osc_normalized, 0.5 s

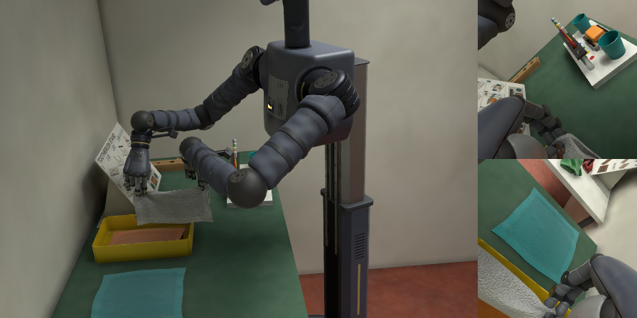R 513 -205 206, 11 -16 -98, 37 92 -11, 2, tips 17 40 123, 23 57 125, 6 56 125, -10 43 56, -22 42 51. L 338 -123 204, 1 -11 -99, 36 93 -10, 1, tips 16 -55 120, 23 -71 125, 7 -71 124, -10 -43 56, -22 -42 51. Base. Camera 745 1304 906, -33 -86 -38, -92 38 -7

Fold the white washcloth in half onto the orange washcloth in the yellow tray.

[0.195, -0.361, -0.002, -0.061, -0.038, 0.005, 1.00, 0.000, 0.000, 0.000, 0.000, 0.000, 0.000, 0.000, 0.000, 0.000, 0.000, 0.000, 0.000, 0.000, 0.000, 0.000, 0.198, -0.368, -0.001, -0.055, 0.008, -0.001, 1.00, 0.000, 0.000, 0.000, 0.000, 0.000, 0.000, 0.000, 0.000, 0.000, 0.000, 0.000, 0.000, 0.000, 0.000, 0.000, 0.000, 0.000, 0.000]
